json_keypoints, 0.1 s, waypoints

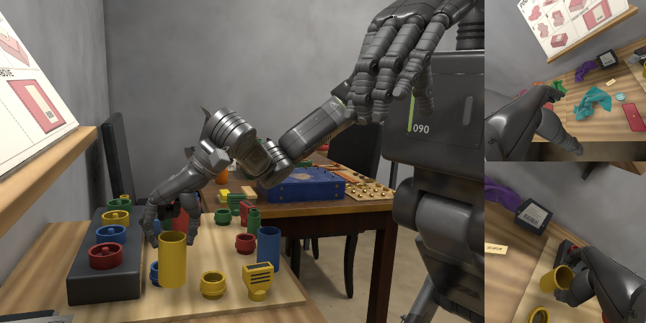R 580 -188 142, 0 0 -100, 87 -50 0, 44, tips 15 17 124, 24 75 125, 5 76 125, -10 40 62, -21 39 56. L 468 162 405, 0 0 -100, -100 0 0, 96, tips 15 12 123, 21 -106 124, 4 -106 125, -13 -107 122, -28 -104 102. Base. Camera 821 406 434, -54 -81 -22, -84 55 2
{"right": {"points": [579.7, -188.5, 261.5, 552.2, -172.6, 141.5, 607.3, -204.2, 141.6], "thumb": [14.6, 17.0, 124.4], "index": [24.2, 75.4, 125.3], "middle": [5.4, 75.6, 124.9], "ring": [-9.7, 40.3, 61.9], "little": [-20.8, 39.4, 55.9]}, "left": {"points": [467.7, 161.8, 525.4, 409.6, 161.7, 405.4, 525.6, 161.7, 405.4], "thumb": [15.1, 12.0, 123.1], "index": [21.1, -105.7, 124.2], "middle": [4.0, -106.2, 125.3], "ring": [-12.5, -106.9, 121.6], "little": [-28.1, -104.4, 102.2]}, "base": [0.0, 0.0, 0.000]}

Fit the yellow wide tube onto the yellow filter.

{"right": {"points": [585.9, -257.9, 300.6, 564.9, -245.9, 180.5, 607.6, -271.1, 180.7], "thumb": [17.9, 51.6, 114.3], "index": [22.0, 56.2, 120.6], "middle": [5.2, 58.4, 119.2], "ring": [-9.7, 40.3, 58.9], "little": [-20.9, 39.4, 54.4]}, "left": {"points": [467.5, 160.7, 525.6, 409.3, 160.8, 405.7, 525.3, 160.8, 405.6]}, "base": [0.3, 0.2, 0.000]}
